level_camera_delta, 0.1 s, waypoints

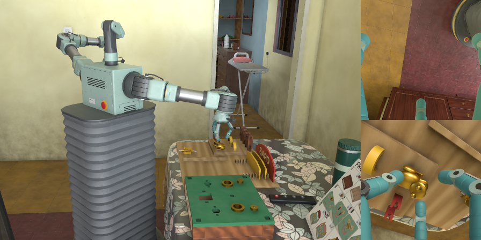R 228 624 1659, 0 100 0, -100 0 -8, 55, tips 0 -36 146, 31 18 146, -31 17 147. L -465 400 2140, 0 100 0, 73 0 -68, 142, tips 0 82 147, 71 -41 147, -71 -41 147. Base. Camera 737, 0 30 95, 100 -1 0

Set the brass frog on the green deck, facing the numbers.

R500512534500501500499t500501500i499500500m500500500 L500500500500500500500 B500500500
